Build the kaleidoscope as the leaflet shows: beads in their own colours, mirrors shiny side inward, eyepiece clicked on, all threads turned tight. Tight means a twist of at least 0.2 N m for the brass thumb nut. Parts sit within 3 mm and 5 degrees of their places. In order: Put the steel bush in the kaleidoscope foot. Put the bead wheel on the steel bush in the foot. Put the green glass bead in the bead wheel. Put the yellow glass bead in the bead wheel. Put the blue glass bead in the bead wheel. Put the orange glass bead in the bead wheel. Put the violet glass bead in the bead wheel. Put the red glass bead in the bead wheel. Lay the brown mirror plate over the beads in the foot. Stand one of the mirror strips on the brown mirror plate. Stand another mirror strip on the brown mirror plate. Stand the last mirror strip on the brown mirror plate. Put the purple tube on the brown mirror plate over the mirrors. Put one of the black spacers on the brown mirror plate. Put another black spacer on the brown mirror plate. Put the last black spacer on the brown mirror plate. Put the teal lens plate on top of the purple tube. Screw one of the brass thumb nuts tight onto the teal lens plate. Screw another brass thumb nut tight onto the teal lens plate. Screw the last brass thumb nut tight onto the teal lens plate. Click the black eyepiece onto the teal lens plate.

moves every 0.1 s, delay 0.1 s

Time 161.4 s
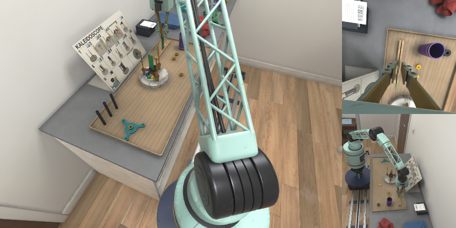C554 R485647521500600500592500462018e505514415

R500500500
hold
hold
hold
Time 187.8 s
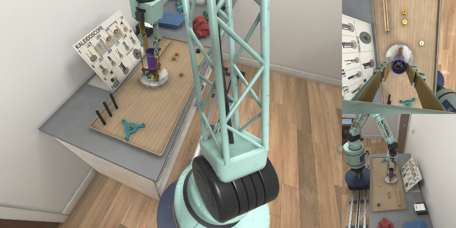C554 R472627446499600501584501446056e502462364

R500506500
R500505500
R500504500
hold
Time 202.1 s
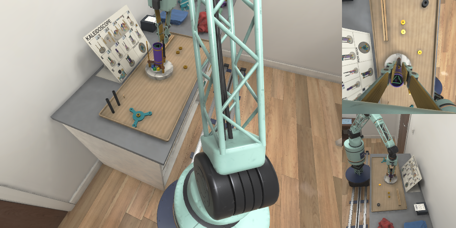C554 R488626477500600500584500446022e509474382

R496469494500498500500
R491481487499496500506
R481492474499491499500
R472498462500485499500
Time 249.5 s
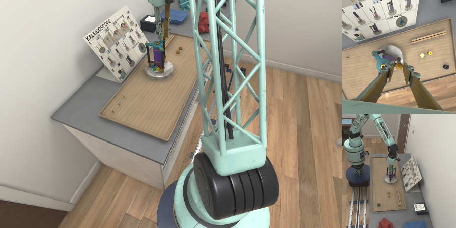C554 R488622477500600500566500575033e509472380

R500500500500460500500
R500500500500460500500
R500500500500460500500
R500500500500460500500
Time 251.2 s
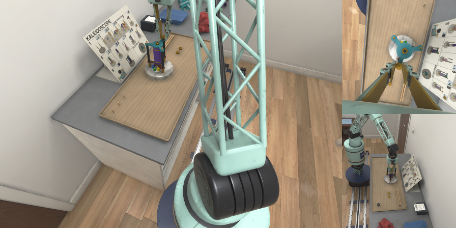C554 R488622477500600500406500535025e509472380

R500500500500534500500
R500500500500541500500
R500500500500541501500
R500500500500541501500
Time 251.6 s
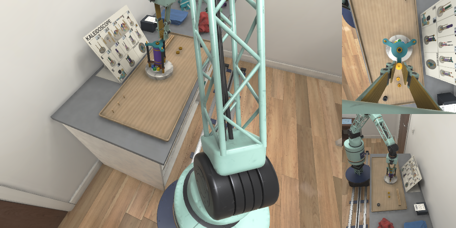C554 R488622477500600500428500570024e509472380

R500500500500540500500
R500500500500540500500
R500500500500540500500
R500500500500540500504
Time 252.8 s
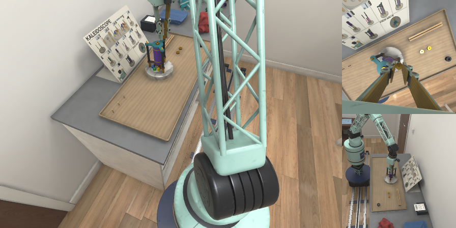C554 R488622477500600500587500550024e509473380

R500500499500541500500
R500500500500541500500
R500500499500540500500
R500500500500540500500
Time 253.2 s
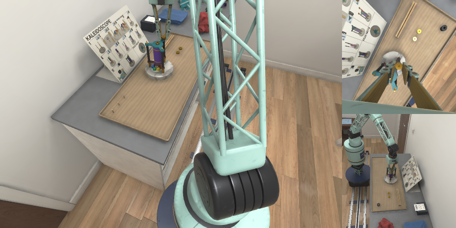C554 R488622477501600500600499490024e509473381

R500500500500541500500
R500500500500541500500
R500500500500541500500
R500500500500541500500
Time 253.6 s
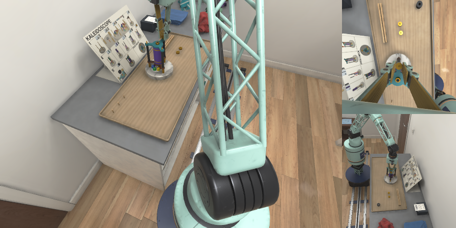C554 R488622477501600500575500434024e509473381

R500500500500541500500
R500500500500540500500
R500500500500540500500
R500500500500541500500
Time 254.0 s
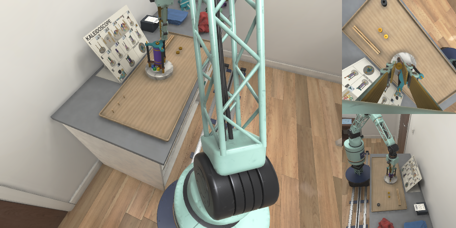C554 R488622477500600500523500403024e509473381

R500500500500541500500
R500500500500541500500
R500500500500541500500
R500500500500540500500
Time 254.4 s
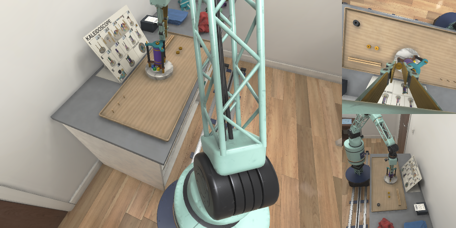C554 R488622477500600500461500408024e509473381

R500500500500541500500
R500500500500541500510
R500500500500530500509
R500500500500513500500
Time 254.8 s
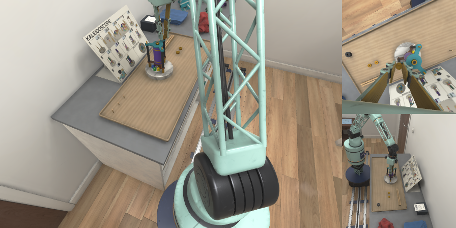C554 R488622477500600500415500448026e509473381

R500500500500491500500
R500500500500472500500
R500500500500461500500
R500500500500458500500
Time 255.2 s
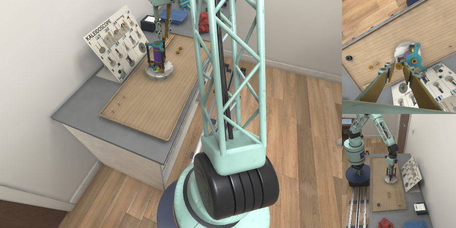C554 R488622477500600500419500442034e509473381

R500500500500459500500
R500500500500460500500
R500500500500459500500
R500500500500459500500
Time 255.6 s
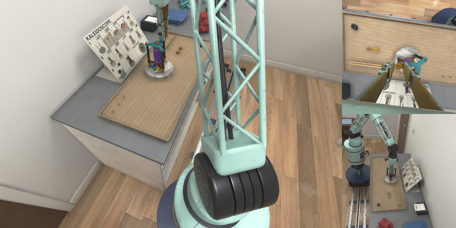C554 R488622477500600500468500405034e509473381

R500500500500459500500
R500500500500459500500
R500500500500460500500
R500500500500460500500
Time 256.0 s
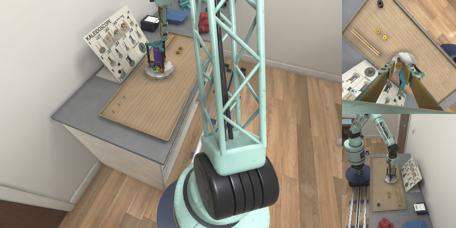C554 R488622477500600500531500405034e509473381

R500500500500459500500
R500500500500459500500
R500500500500460500500
R500500500500460500500
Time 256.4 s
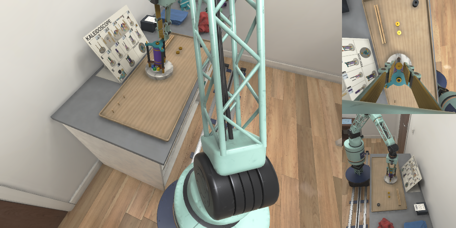C554 R488622477500600500580500441034e509473380

R500500500500459500500
R500500500500459500500
R500500500500460500500
R500500500500461500500
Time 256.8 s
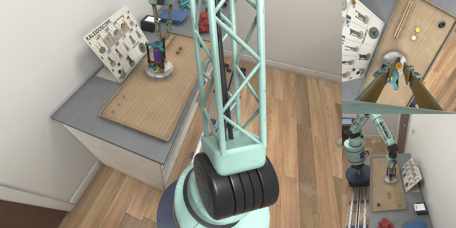C554 R488622477500600500600500499034e509472380

R500500500500461500500
R500500500500460500500
R500500500500460500500
R500500500500460500500
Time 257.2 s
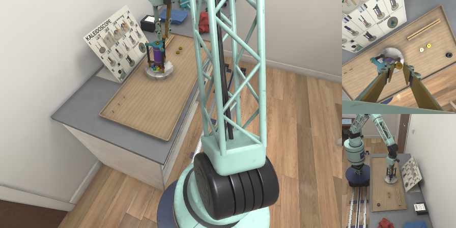C554 R488622477500600500583500556034e509472380

R500500500500461500500
R500500500500461500500
R500500500501461500500
R500500500501461500500
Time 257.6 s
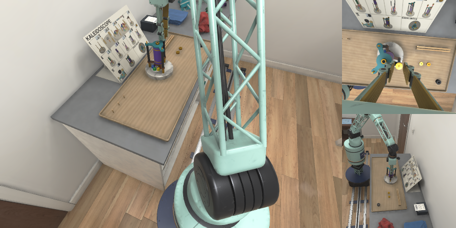C554 R488622477500600500536500593034e509473381

R500500500500460500500
R500500500500459500500
R500500500500460500500
R500500500500460500500
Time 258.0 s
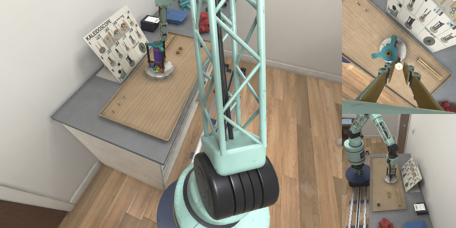C554 R488622477499600500476500597034e510472380

R500501500500460500500
R500500500500461500500
R500499500500460500500
R500500500500462500484
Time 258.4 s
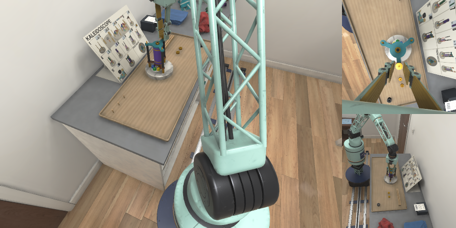C554 R488622477499600500425500566034e510473381

R500500500500477500500
R500500500500493500500
hold
hold
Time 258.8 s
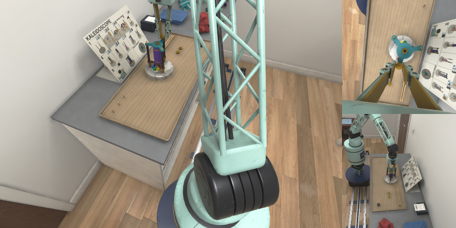C554 R488622477500600500406500534026e510473381

hold
hold
R500500500500517500500
R500500500500534500500
R500500500500541500500
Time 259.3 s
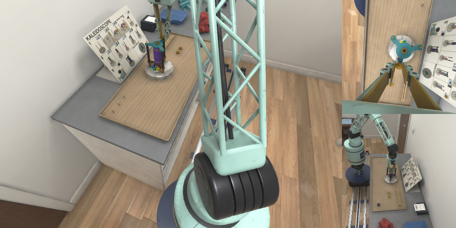C554 R488622477499600500410500544025e510473381

R500500500500541500500
R500500500500540500500
R500500500500540500500
R500500500500539500500
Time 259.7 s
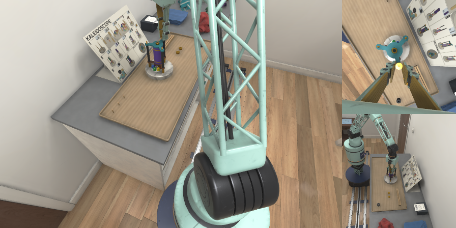C554 R488622477499600500453500588025e510472380

R500500500500540500500
R500500500500540500500
R500500500500540500500
R500500500500539500500
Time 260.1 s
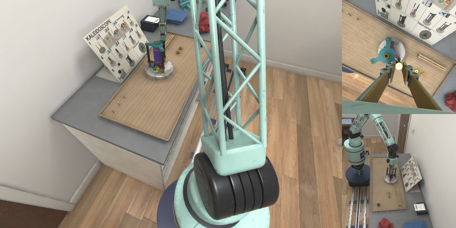C554 R488622477500600500512500599025e509472380

R500500500500539500500
R500500500500539500500
R500500500500540500500
R500500500500540500500
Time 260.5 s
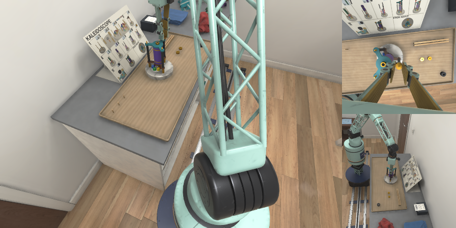C554 R488622477500600501566500575025e509472380

R500500500500540500500
R500500500500540500500
R500500500500540500500
R500500500500540500500
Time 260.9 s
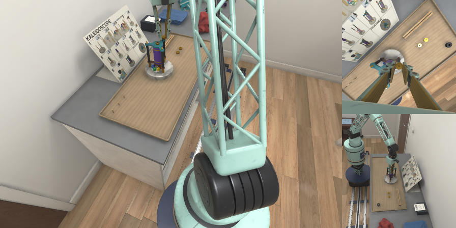C554 R488622477500600500597499524025e509472380

R500500500500540500500
R500500500500540500500
R500500500500541500500
R500500500500541500500
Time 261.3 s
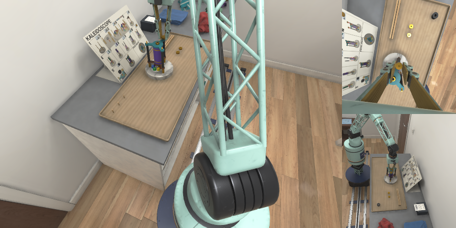C554 R488622477501600500593500463025e509473380

R500500500500541500500
R500500500500541500500
R500500500500541500500
R500500500500541500500
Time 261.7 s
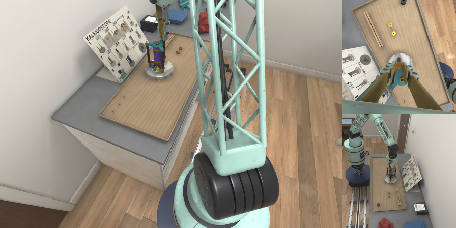C554 R488622477501600500553500415025e509473381

R500500500500540500500
R500500500500541500500
R500500500500541500500
R500500500500541500500
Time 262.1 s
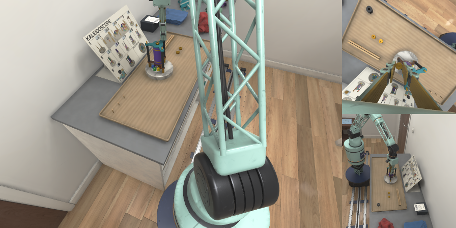C554 R488622477501600500494500400025e509473381

R500500500500541500500
R500500500501541500500
R500500500501541500500
R500500500500541500500
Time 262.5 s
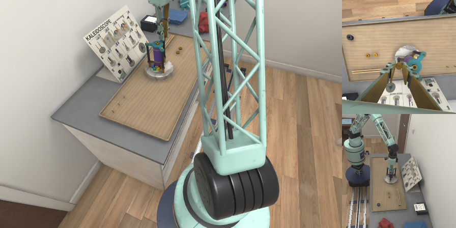C554 R488622477500600500436500423025e509473381

R500500500499532500510
R500500500500516500508
hold
R500500500500500500500
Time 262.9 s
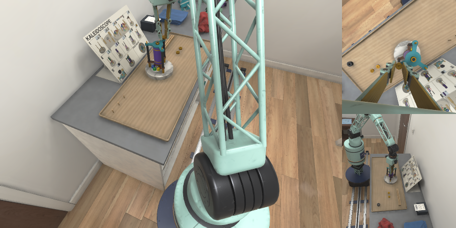C554 R488622477500600500409500459029e509473381

R500501500500492500500
R500501500500476500500
R500500500500463500500
R500500500500459500500
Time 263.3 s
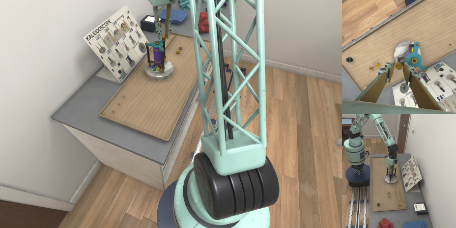C554 R488622477500600500417500445033e509473381

R500500500500459500500
R500500500500459500500
R500500500500459500500
R500500500500460500500
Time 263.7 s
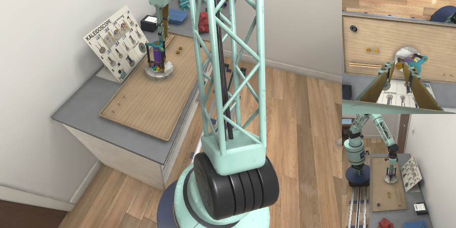C554 R488622477500600500465500406033e509473381

R500500500500459500500
R500500500500459500500
R500500500500460500500
R500500500500460500500
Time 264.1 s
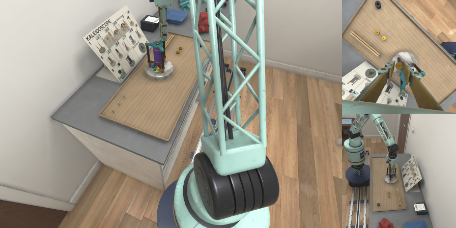C554 R488622477500600500527500404033e509473381

R500500500500459500500
R500500500500459500500
R500500500500460500500
R500500500500461500500
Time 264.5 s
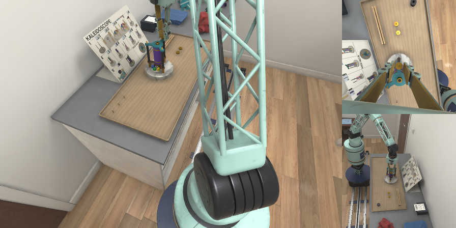C554 R488622477500600500578500437033e509473380

R500500500500461500500
R500500500500460500500
R500500500500460500500
R500500500500461500500
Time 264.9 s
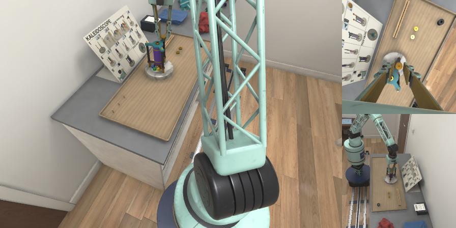C554 R488622477500600500600500493033e509473380

R500500500500460499500
R500500500500460499500
R500500500500460500500
R500500500500460500500
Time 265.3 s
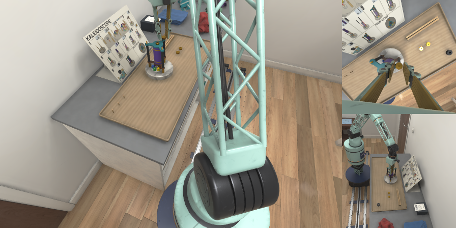C554 R488622477500600500586499552033e509473380

R500500500500461500500
R500500500500461500500
R501500500500461500500
R500500500500461500500
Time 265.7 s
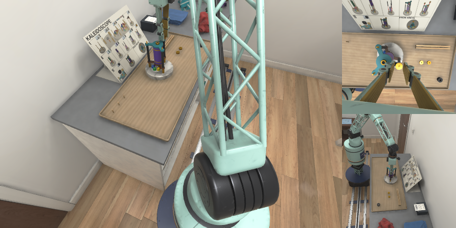C554 R488622477500600500541500591033e509473380

R500500500500460500500
R500500500500460500500
R500500500500461500500
R500500500500461500500
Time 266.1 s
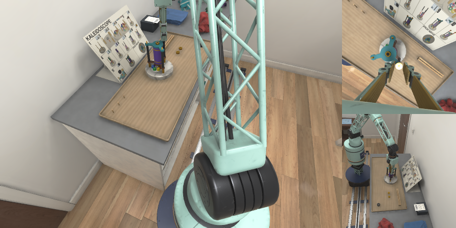C554 R488622477500600500482500598033e509473381

R500500500500460500500
R500500500500459500500
R500500500500460500500
R500500500500460500500
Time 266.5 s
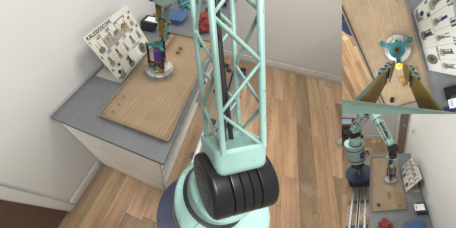C554 R488622477500600500428500570033e509473381

R500500500500471500500
hold
hold
R500500500500500500484
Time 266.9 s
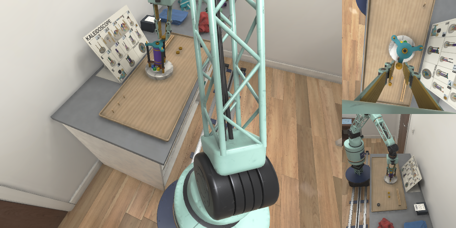C554 R488622477500600500406500535033e509473381

hold
hold
hold
hold
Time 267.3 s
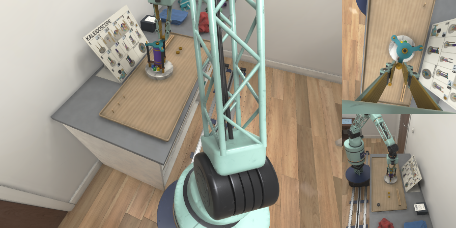C554 R488622477500600500406500535025e509473381

hold
R500500500500518500500
R500500500500535500500
R500500500500541500500
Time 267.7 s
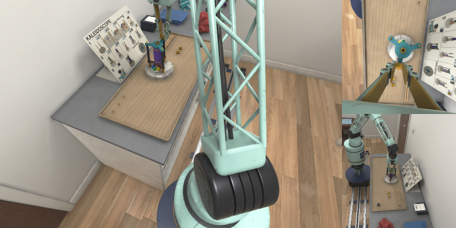C554 R488622477500600500414500552025e509473381

R500500500500541500500
R500500500500540500500
R500500500500539500500
R500500500500539500500
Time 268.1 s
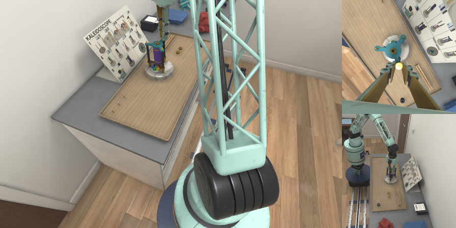C554 R488622477500600500460500592025e509473381

R500500500500540500500
R500500500500540500500
R500500500500540500500
R500500500500539500500
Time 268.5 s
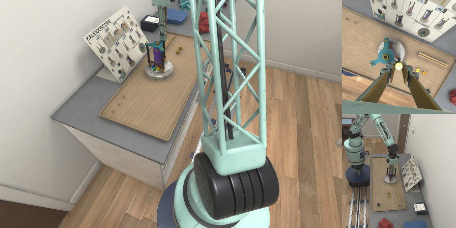C554 R488622477500600500520500598025e509473381

R500500500500539500500
R500500500501539500500
R500500500501540500500
R500500500500540500500
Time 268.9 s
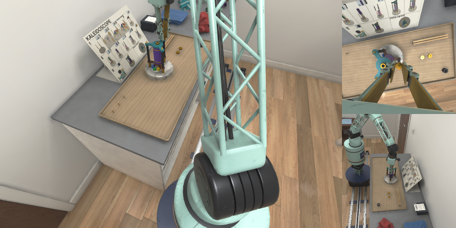C554 R488622477500600501572499569025e509472380

R500500500499540500500
R500500500499540500500
R500500500500539500500
R500500500501540500500
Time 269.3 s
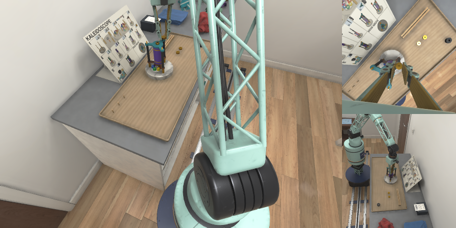C554 R488622477500600500599500515025e509473381

R500500500501540500500
R500500500500541500500
R500500500500541501500
R500500500500540501500
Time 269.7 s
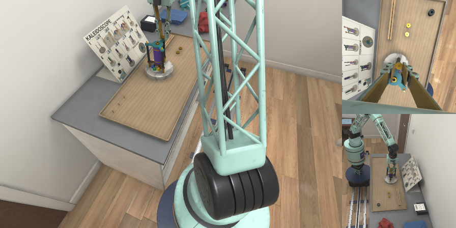C554 R488622477501600500589499455024e509473380

R500500500500541500500
R500500500500541500500
R500500500500540500500
R500500500500541501500
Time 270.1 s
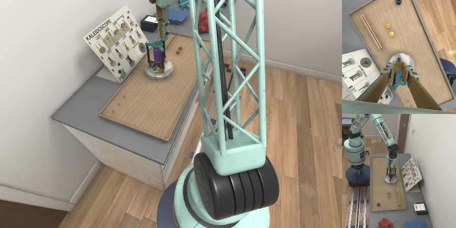C554 R488622477501600500546500411024e509473381

R500500500500541501500
R500500500500541500500
R500500500500540500500
R500500500500540500500
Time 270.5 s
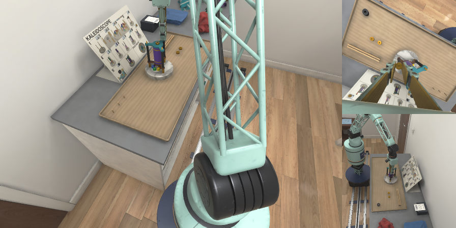C554 R488622477500600500486500401024e509473381

R500500500500541500500
R500500500500541500500
R500500500500541500500
R500500500500541500500
